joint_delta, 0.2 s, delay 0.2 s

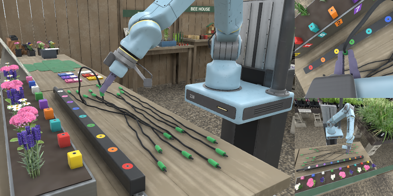R joints -46 42 -40 104 10 12 28, 651 131 159, 58 -19 -79, -36 -93 -4, 10. Torso joints 517. Base. Camera 886 800 352, -47 -83 -30, -87 49 0

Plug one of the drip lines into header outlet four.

R614529611554501239493490 B500500500
